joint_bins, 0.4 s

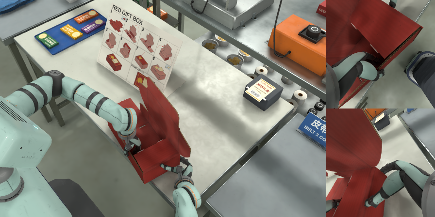R joints 27 37 -37 104 60 -43 103, 485 -53 859, 1 94 -33, 89 -16 -43, 81, tips 12 -12 102, 18 80 106, 3 88 106. L joints 65 43 -70 108 98 -103 99, 381 95 843, -56 11 -82, -81 13 57, 33, tips 13 -44 99, 18 -89 104, -3 -91 105. Torso joints 255. Base. Camera 87 -444 1870, 42 46 -78, 73 -68 -1

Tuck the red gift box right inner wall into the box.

127 128 128 128 128 128 128 218 129 129 128 128 128 128 128 129 128 128 128 128 128 128 128 129 114 128 128 128 128 128 128 128 128 128 128 128 128 128
